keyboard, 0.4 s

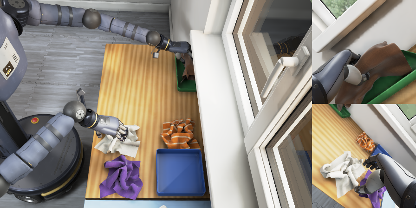R -125 973 564, 0 100 0, 98 0 18, 70, tips 15 4 125, 21 89 126, 4 89 125, -12 90 121, -28 91 108. L 226 1022 1023, 56 82 -10, -81 57 14, 15, tips 17 -32 124, 21 -64 125, 4 -61 124, -13 -61 122, -28 -62 110. Base. Camera 1846, 4 80 59, 100 -5 0

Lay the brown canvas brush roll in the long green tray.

L> a5 f8 x15
